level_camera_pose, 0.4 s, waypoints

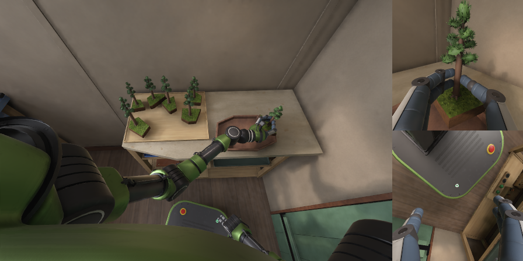R 187 1100 -28, -12 98 16, -57 -20 79, 126, tips 0 -75 146, 12 74 147, -12 74 147. L 380 663 449, 75 7 66, 66 0 -75, 7, tips 0 12 145, 12 -12 146, -12 -13 146. Camera 1626, 0 86 51, 100 0 0
R547775243488598516443480579126t500500500i500500500m500500500 L595666362575507566566500425007t500500500i500500500m500500500

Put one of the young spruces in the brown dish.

L595670362575507566566500425000t500486494i500514494m500513495
